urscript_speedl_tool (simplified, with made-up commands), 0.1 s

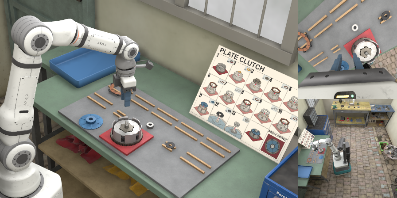R -39 1046 1434, 1 100 0, 32 0 -95, 35. Base. Camera 1176, 3 59 81, 100 -5 0

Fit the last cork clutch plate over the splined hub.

speedl(in_tool([0.050, -0.226, 0.016, -0.04, -0.01, -0.11]), a=5)
rq_move(175)
set_base([0.000, 0.000, 0.00])
